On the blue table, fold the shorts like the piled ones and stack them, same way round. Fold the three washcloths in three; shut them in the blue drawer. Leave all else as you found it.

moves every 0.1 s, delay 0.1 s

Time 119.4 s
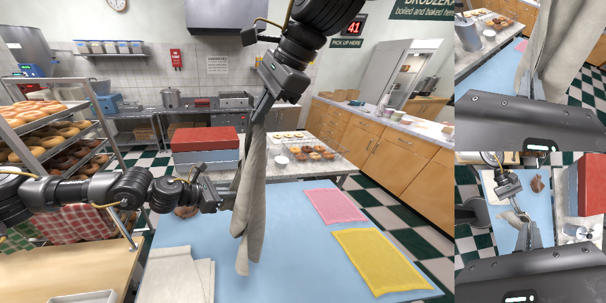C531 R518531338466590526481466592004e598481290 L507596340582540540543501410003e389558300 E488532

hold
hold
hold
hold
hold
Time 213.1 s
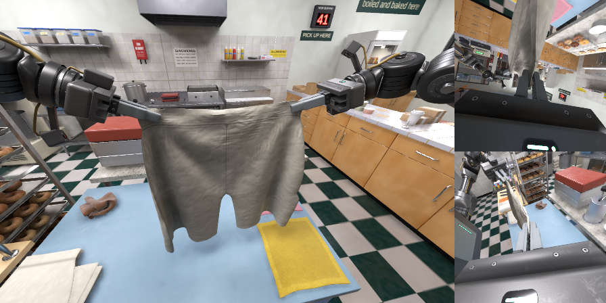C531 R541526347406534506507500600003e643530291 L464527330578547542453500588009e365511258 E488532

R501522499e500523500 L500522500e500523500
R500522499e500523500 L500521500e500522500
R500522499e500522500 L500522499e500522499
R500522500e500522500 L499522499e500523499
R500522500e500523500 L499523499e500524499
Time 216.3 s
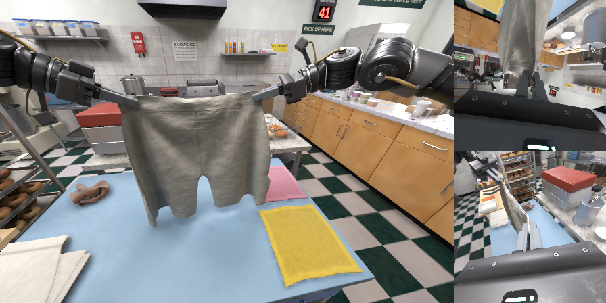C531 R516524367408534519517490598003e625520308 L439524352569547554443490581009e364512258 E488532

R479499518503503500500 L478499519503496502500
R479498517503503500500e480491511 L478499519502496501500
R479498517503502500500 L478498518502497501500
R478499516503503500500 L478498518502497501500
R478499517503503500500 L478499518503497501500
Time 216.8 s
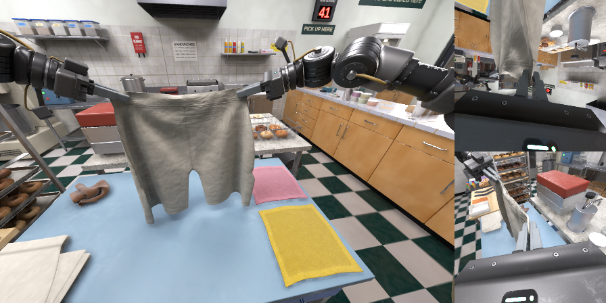C531 R507523375409534524520486597003e616516314 L429523361566547559439486578009e365512260 E488532

R478499517503503500500 L478500518502496502500
R479499516503503499500 L478500517502496502500e503497503
R478500516 L478499517502497501500e504496503
R478500516502503500500 L477499516502497501500e503499504
R478501516502503500500 L477500516502497501500e503501506
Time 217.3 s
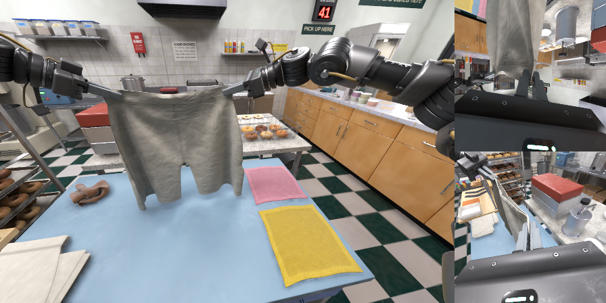C531 R496523383410534529524482595003e605514320 L419523369561546564436482574009e367512262 E488532

R478501515502503500500 L477501516501497501500
R478501515502503499500 L477502516501497501500
R478502515502503499500 L477502515501497501500
R477502515502503500500 L477502515502497501500
R477503515502503500500 L477502514502497501500
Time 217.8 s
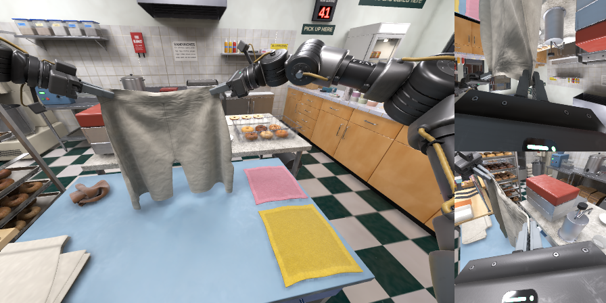C531 R485524391412534534528480594003e593513324 L407524377557546568433480571009e369513266 E488532

R477502515502503500500 L477503515501497502500
R478502515502503500500 L477503515501498502500
R478503514502503500500 L478503515501498501500
R478504515502503500500 L477503514501497501500
R477503515502503499500 L477503515502497501500
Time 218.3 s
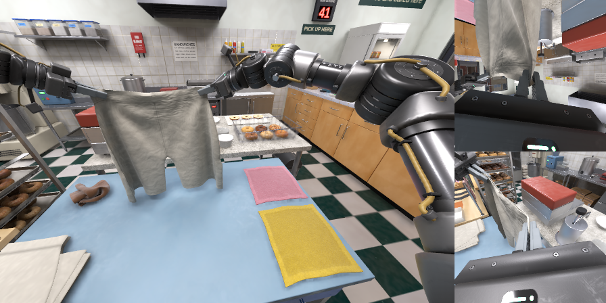C531 R472526399414533539533477592003e580513328 L395526385553546571430477567009e372514271 E488532

R477503515501503499500 L476503514502497501500
R477502514502503499500 L477503515502497501500
R479502514502503500500 L478502514501497501500
R487501509 L486501509
R495500504
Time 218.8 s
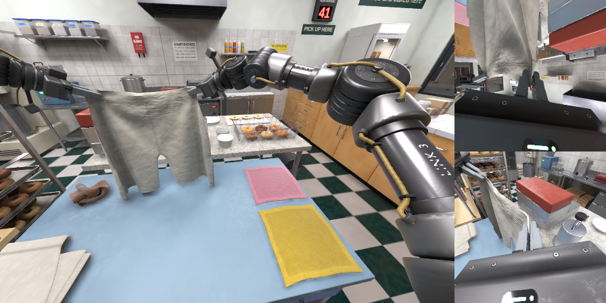C531 R463528405416533543536475590003e567515330 L386528391550545574428474565009e377516278 E488532

hold
hold
R501499498
hold
hold
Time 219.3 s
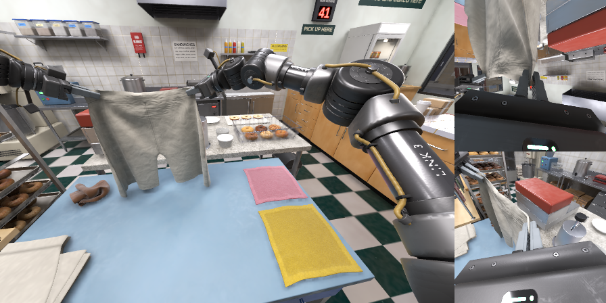C531 R463528405416533543536474590003e567515330 L385528391550545574428474564009e376516278 E488532

hold
E503502
E521515
E548534
E572551
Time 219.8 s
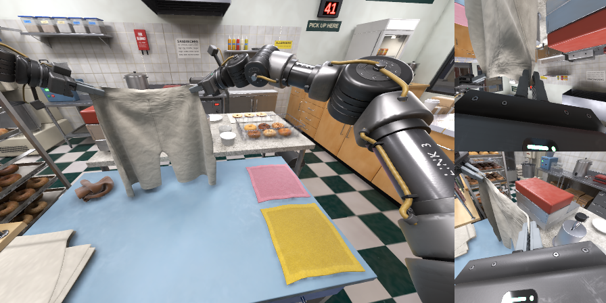C534 R475527408419533549542475587003e574514326 L397526399555545570432474569009e380515287 E492534

E577554
E558541
hold
hold
hold
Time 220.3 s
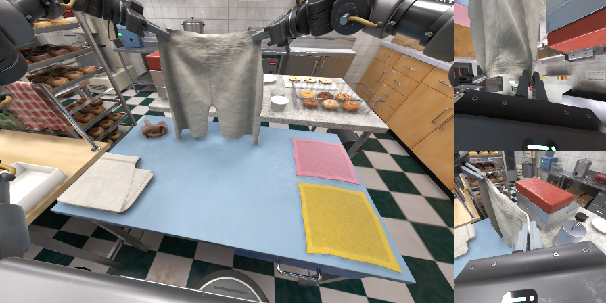C546 R526522410436533569564475572003e598510304 L448522423572545552454474585009e401510320 E508546

hold
hold
hold
hold
hold
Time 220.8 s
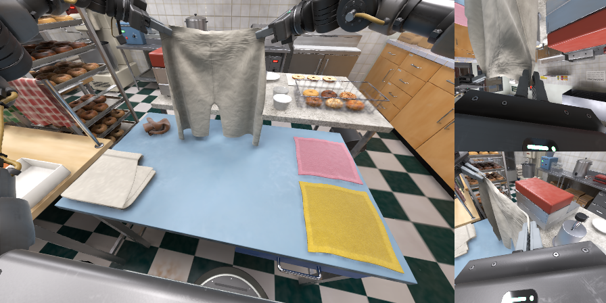C546 R527522410436533569565475572003e598510304 L449522424572545552455474585009e402510321 E509546

hold
hold
hold
hold
hold
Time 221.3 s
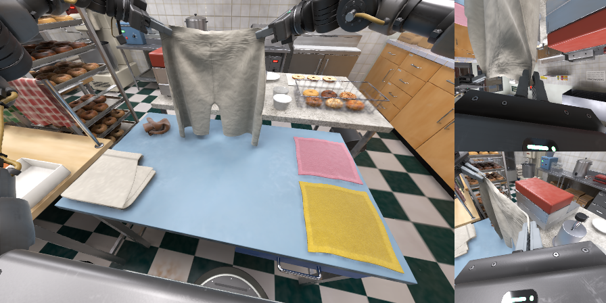C546 R527522410436533569565475572003e598510304 L449522424572545552455474585009e402510321 E509546

hold
hold
hold
hold
hold
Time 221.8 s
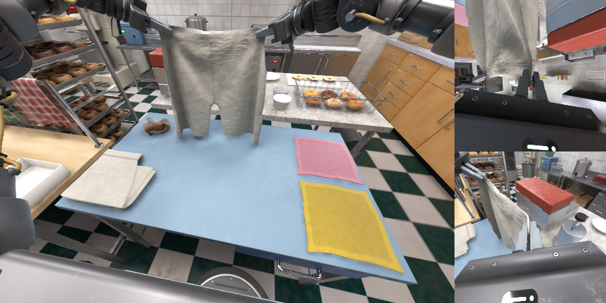C546 R527522410436533569565475572003e598510304 L449522424572545552455474585009e402510321 E509546

hold
hold
hold
hold
hold
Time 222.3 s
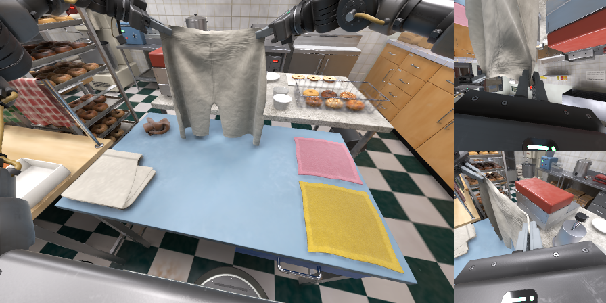C546 R527522410436533569565475572003e598510304 L449522424572545552455474585009e402510321 E509546

hold
hold
hold
hold
hold
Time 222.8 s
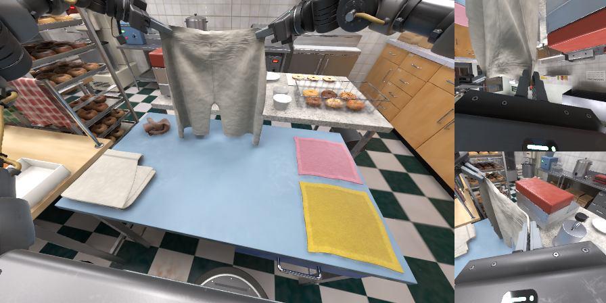C546 R527522410436533569565475572003e598510304 L449522424572545552455474585009e402510321 E509546

hold
hold
hold
hold
hold
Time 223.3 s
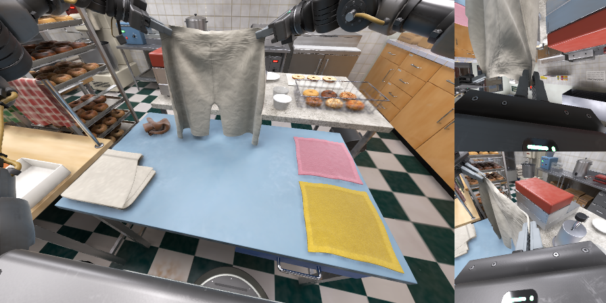C546 R527522410436533569565475572003e598510304 L449522424572545552455474585009e402510321 E509546

hold
hold
hold
hold
hold
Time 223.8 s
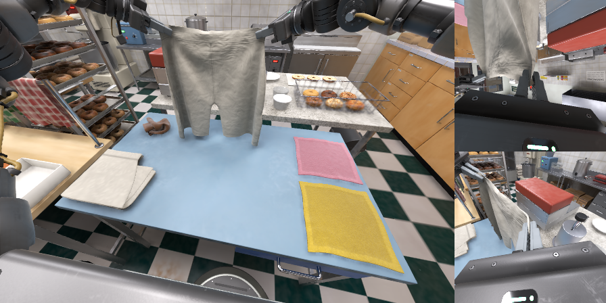C546 R527522410436533569565475572003e598510304 L449522424572545552455474585009e402510321 E509546

hold
hold
hold
hold
hold
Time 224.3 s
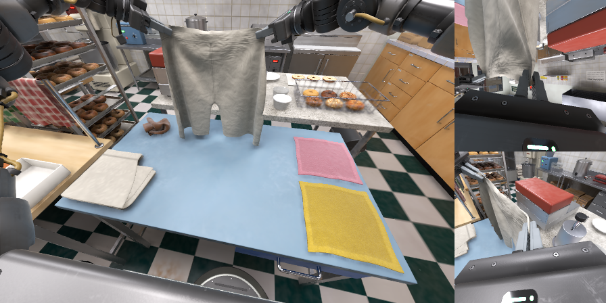C546 R527522410436533569565475572003e598510304 L449522424572545552455474585009e402510321 E509546

hold
R500499498 L500499498 B501500500
R500499496 L500499496 B503500500
R500499494 L499499494 B505500500
R500500492 L498500493 B507500500
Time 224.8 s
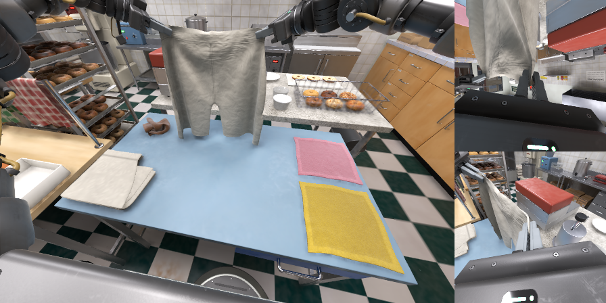C546 R527522409436533569565474572003e599509304 L449522423572545552455474585009e400510320 E509546

R499500490 L498500490 B509500500
R499499488 L498499488 B511500500
R498499487 L498499487 B512500500
R498499486 L498499486 B513500500
R498499484 L498499484 B514500500
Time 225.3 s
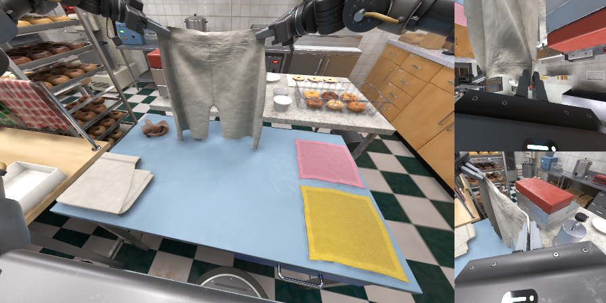C546 R526522403436533570565474572003e603508301 L448522417572545552454474585009e393510316 E509546

R498499483e508492491 L497499483 B515500500
R498499482 L497500482e482498486 B516500500
R498499482 L497500481 B517500500
R498499482 L497499481 B517500500
R498500482 L497499481 B517500500
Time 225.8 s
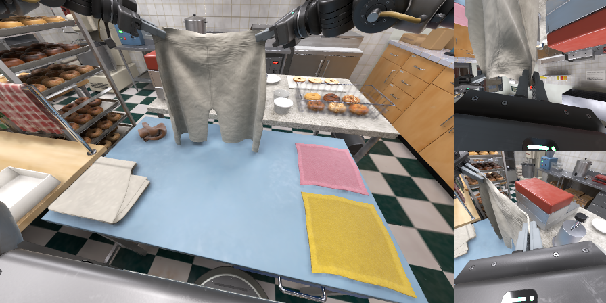C546 R525522395436533570565474572003e608505297 L447522409572545552454474585009e384510309 E509546

R498500481 L497499481 B516500500
R497499481 L497500481 B516500500
R498499481 L497499482 B516500500
R498499483 L498498483 B515500500
R498500485 L498499485 B514500500
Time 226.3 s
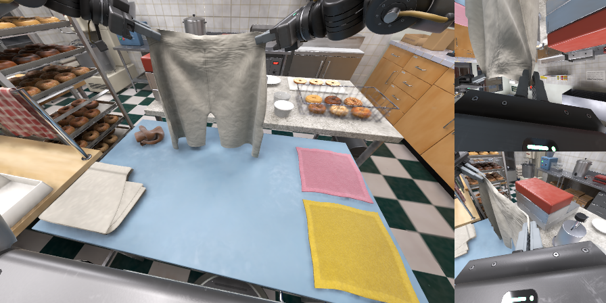C546 R524522386436533570565475572003e612503293 L446522400572545552454474585009e377511304 E509546

R498499486 L498500486 B513500500
R498499486 L498499486 B512500500
R498499488 L498499488 B510500500
R499499490 L498499490 B508500500
R500499492 L499499491 B507500500
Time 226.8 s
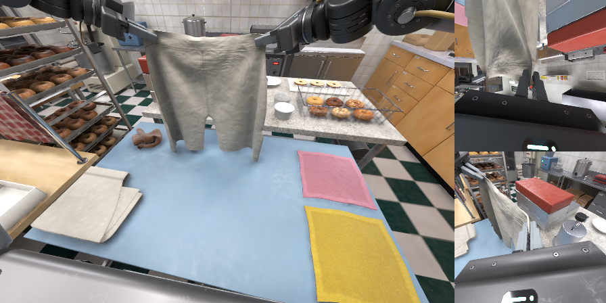C546 R523522381436533570565475572003e614502290 L445522394572545552455474585009e373512300 E509546

R500500493 L499499493 B505500500
R500500496 B503500500
R500499498
hold
hold
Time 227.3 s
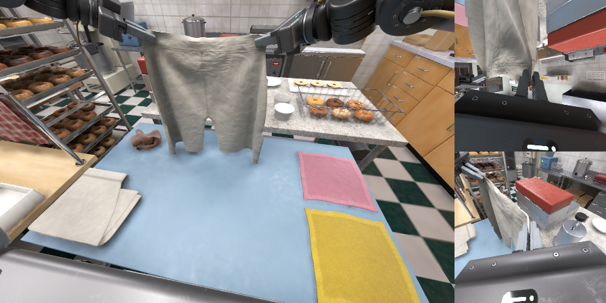C546 R522522379436533569565475572003e615502290 L445522393572545552455474585009e372512299 E509546

L500499499
hold
hold
hold
hold
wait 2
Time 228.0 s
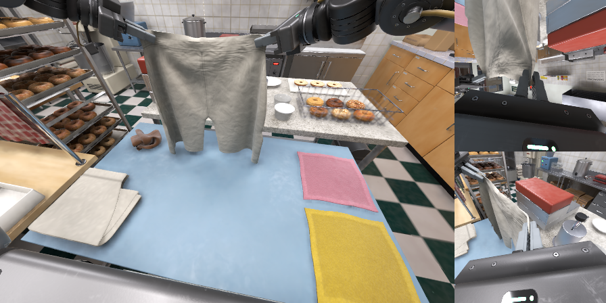C546 R522522379436533569565475572003e615502290 L445522393572545552455474585009e372512299 E509546

hold
hold
R501499498499496501500 L501500499499504500500
R501499498498492501500 L501500498498509500500
R502500498498489501500 L502500497498512500500
R502501498498489501500 L502500498498513500500
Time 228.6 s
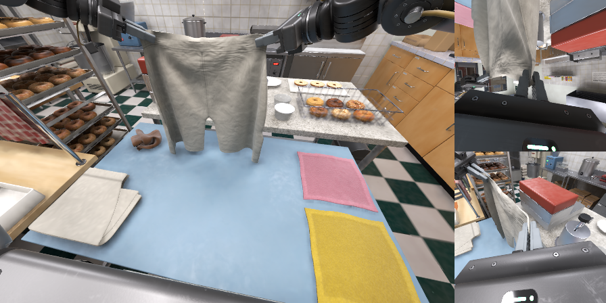C546 R523522379430534563559477578003e616504291 L445522392577546544463476590009e374512301 E509546

R501500497498489501500 L502500498497513500500
R501499497498489501500 L501499497497513500500
R501499497498489501500 L501499496497512500500
R502499497498489501500 L501500497498512500500
R501500497497489501500 L501500498498512500500
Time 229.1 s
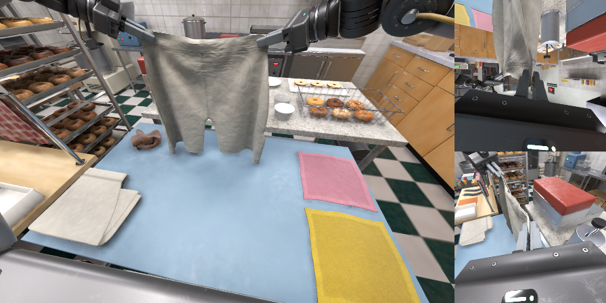C546 R523522378419534548544480588003e617508292 L446522391584548525482480596009e381509306 E509546

R501500497497489501500 L502500498497513500500
R501500498498489501500 L501499498497513500500
R501500497498489501500 L501499497497513500500
R501500497498489501500 L501500497498512500500
R501499497498489501500 L502500497497512500500
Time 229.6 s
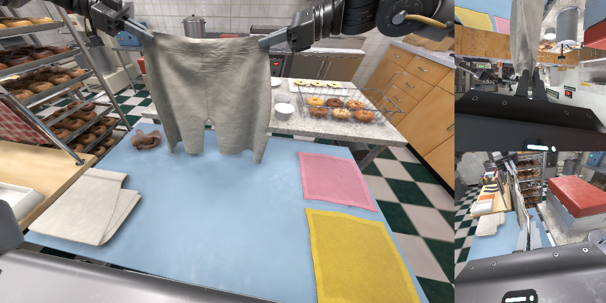C546 R523522376412535531527485595003e615511296 L446522390587548505503485599009e393507313 E509546

R501499497498489501500 L501500498497512499500
R501500497497489501500 L501500498497513499500
R501500498497489501500 L502500498497513499500
R501500498498489501500 L502500497497512500500e528516521
R501500497498490501500 L501499497498510500500
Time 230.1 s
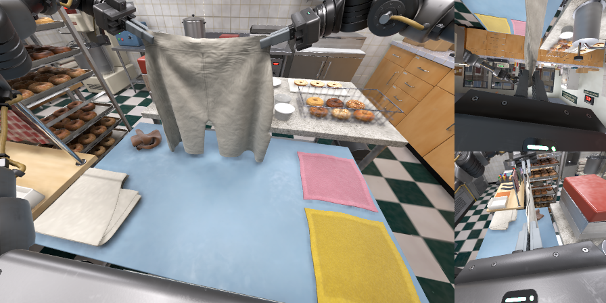C546 R524522376407534513510489599003e611514300 L447522389587547484524489597009e406511323 E509546

R501499497498492501500 L501499497498509499500e519522518
R501499498499493501500 L501498497499508499500e513529517
R500499498499495500500 L499501498e506526513
R500500499 Le501515506
hold
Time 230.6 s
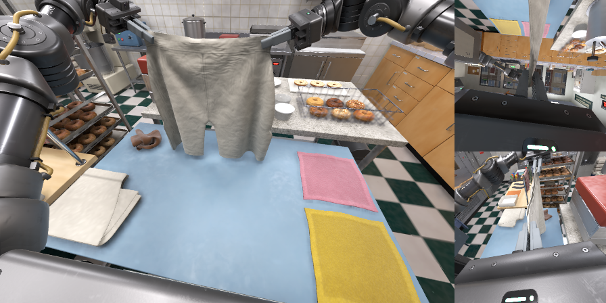C546 R524523375406534503500492600003e607515303 L447523389585547475533491594009e412521329 E509546

hold
hold
hold
hold
R500500501
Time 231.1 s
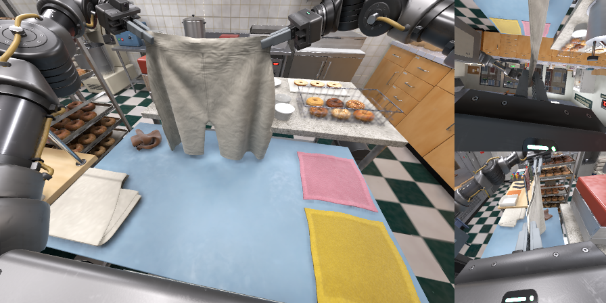C546 R524523375406534503500491600003e607515303 L447523389585547475533490594009e412521330 E509546

hold
hold
hold
hold
hold
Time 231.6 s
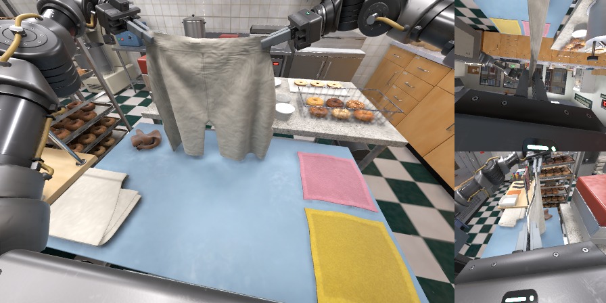C546 R524523375406534503500491600003e606515303 L447523389585547475533490594009e412521330 E509546

hold
hold
hold
hold
hold
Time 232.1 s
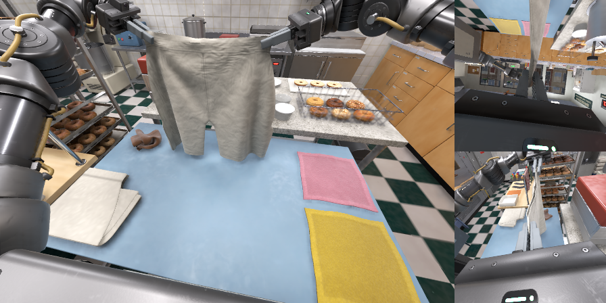C546 R524523375406534503500491600003e607515303 L447523389585547475533490594009e412521330 E509546

hold
hold
hold
hold
hold
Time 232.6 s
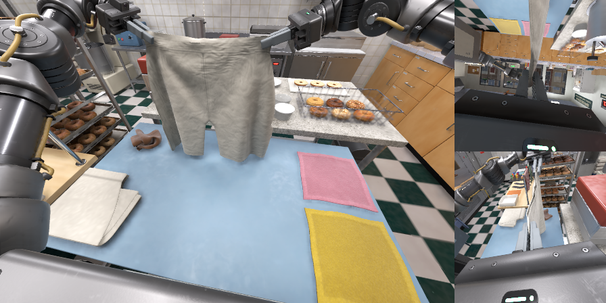C546 R524523375406534503500491600003e607515303 L447523389585547475533490594009e412521330 E509546

hold
hold
hold
hold
hold
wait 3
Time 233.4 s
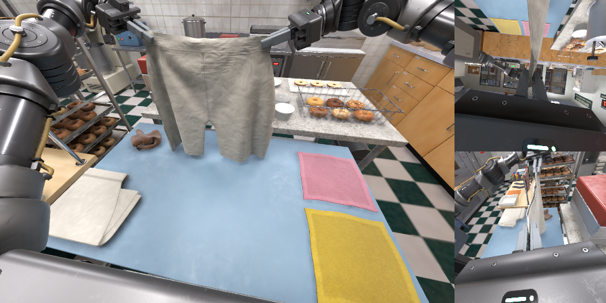C546 R524523375406534503500491600003e607515303 L447523389585547475533490594009e412521330 E509546

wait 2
R503506496502501500500 L503506496501501500500
R506513492503501500500 L506513493502501500500
R508517488504501500500 L507516489502500499500
R508516487504501500500 L508516488503499499500
R508516487504501500500 L508515487503499499500
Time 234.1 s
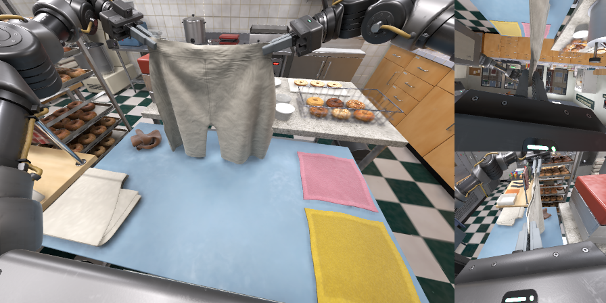C546 R526527372406534506502487599003e614517300 L449527386585547475534488593009e399520324 E509546

R509515487504501500500 L509515487504499499500
R510514486504501500500 L510514486504499498500
R511513485504501500500 L510514485504499498500
R510513484504501500500 L509513483503498498500
R510513483504501500500 L508513483503498499500
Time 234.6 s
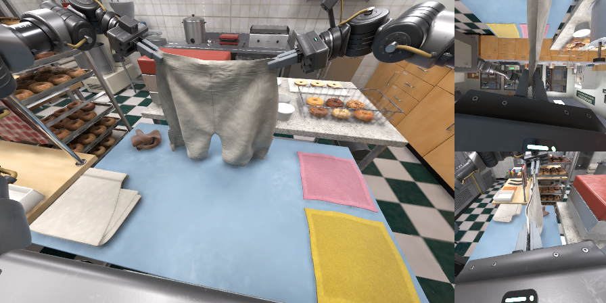C546 R531535366406533510504481598003e624520294 L454535380586546480532482593009e388516316 E509546

R508513484504501500500 L507513484503499499500
R507513484504501500500 L506513485504499499500
R505513485504501500500 L504512485504499499500
R504513485504501500500 L503512485504499499500
R502512485504501499500 L502512485504499499500
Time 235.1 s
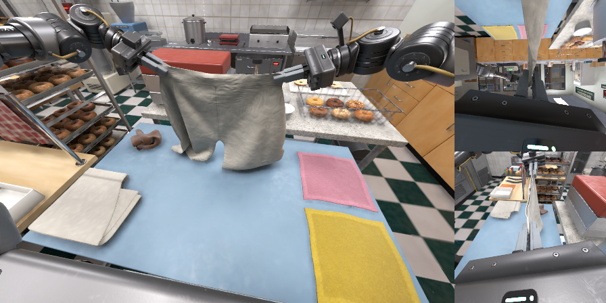C546 R534541359407532514506474596003e632523287 L457541372588546484529475592009e383511308 E509546

R502512485504500499500 L502513484504499499500
R502512485505500500500 L501512485505499499500
R502512484505501500500 L501512485504500499500
R501512484504501500500e510502489 L500512485504500499500
R501512485504501499500 L501512484504499499500
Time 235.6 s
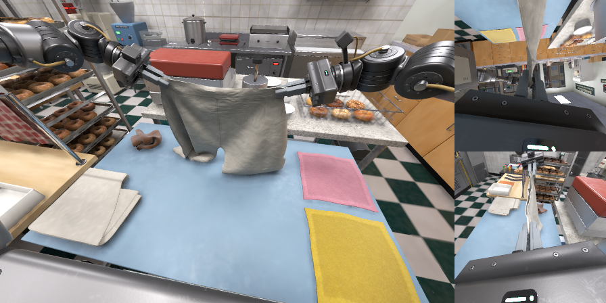C546 R535547351407532518507467594003e638525282 L458547365589545489528468591009e376510302 E509546

R500513485504500499500 L500512484504499499500
R500512484505501500500 L499512484504499499500
R499512485505501500500 L498512485504499499500e485511489
R499513485504501500500 L498513485504499499500e483514488
R499513485504500499500 L498513485504499500500e485513489
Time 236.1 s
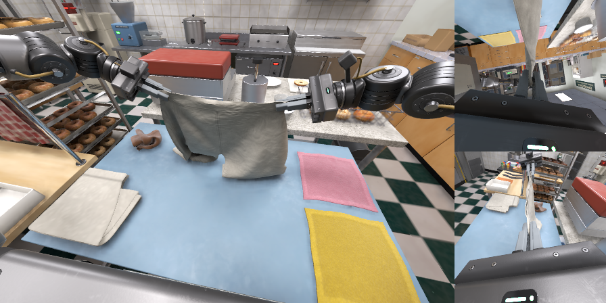C546 R535553344407531522508460591003e642527278 L458553358590543494525462589009e369514296 E509546

R498513485503500498500 L498513485504500501500e486512490
R498513485503501498500 L498512485504500501500e487512490
R498513485503501498500 L497512485504499501500e487514490
R498514484503501498500 L497513485503499501500e487515489
R498513484503500497500 L497513485503499501500e488516490
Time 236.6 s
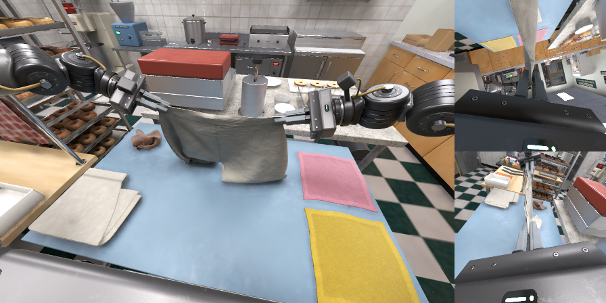C546 R534560337409532525508455589003e644529275 L457560351589545498524456586009e362521290 E509546

R498513484503501497500 L498513485503499502500e488517490
R498513485503501497500 L497513484504499502500e489517490
R498513485503501498500 L497514484504500501500e488519490
R498513484503500498500 L497513484504500501500e489520490
R498513484503500498500 L497514485503499501500e490520490
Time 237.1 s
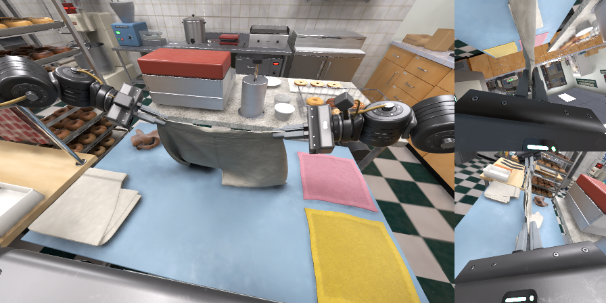C546 R533567330410535528508451587003e646531273 L456567343589546501524451584009e356530285 E509546

R497514485503501497500 L497513485503499501500e490519489
R498514485503501497500 L497513484503499501500e490519488
R498514484503501498500 L498513484504500501500e491519489
R498513484503501498500 L498514484504499501500e492519488
R498512485503501498500 L498512486504499501500e494516489
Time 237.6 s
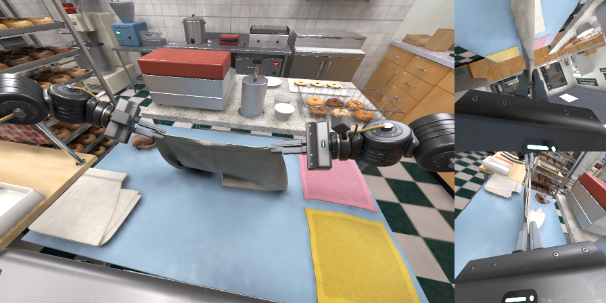C546 R532574322412537531507446584003e648533272 L455574336588548505524447581009e352539280 E509546

R499508490 L498508491e496509492
Le500505498
hold
L500500500
hold
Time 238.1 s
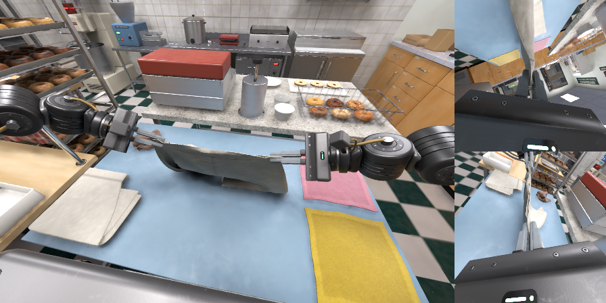C546 R531576319413537532507444583003e648534272 L454576333587548507524445580009e350542278 E509546

hold
hold
R500500500
hold
hold
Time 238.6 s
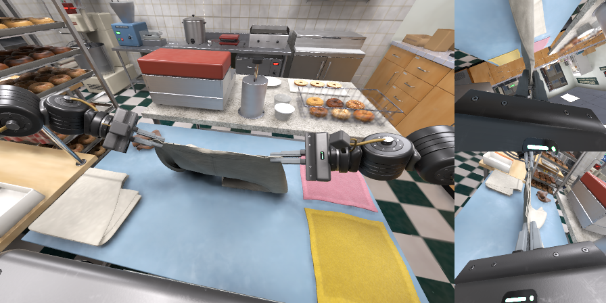C546 R531576319413537532506445583003e648534272 L454576333587548507524445580009e350542278 E509546

hold
R500500500
R500500502 L500500502 B498500500
R501500503 L500500503 B497500500
R501499503 L500499503 B496500500
